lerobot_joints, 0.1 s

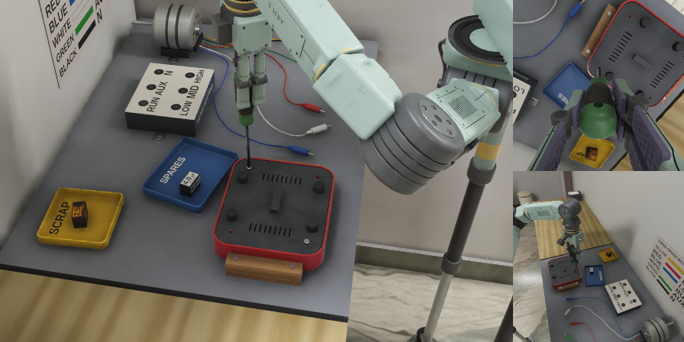R joints -59 110 60 113 59 107 100, 600 -20 220, 0 0 -100, -27 96 0, 31. Torso joints 584. Base. Camera 659 885 886, -6 -73 -68, -100 8 0
{"j1.pos": -59.1, "j2.pos": 109.7, "j3.pos": 60.4, "j4.pos": 112.6, "j5.pos": 59.0, "j6.pos": 107.5, "j7.pos": 100.4, "grip.pos": 26, "t1.pos": 584.4, "forward.pos": 0.0, "left.pos": 0.0, "turn_left.pos": 0.0}

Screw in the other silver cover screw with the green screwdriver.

{"j1.pos": -58.6, "j2.pos": 108.3, "j3.pos": 60.1, "j4.pos": 113.0, "j5.pos": 59.7, "j6.pos": 108.0, "j7.pos": 111.8, "grip.pos": 1, "t1.pos": 585.6, "forward.pos": 0.0, "left.pos": -0.1, "turn_left.pos": 0.0}
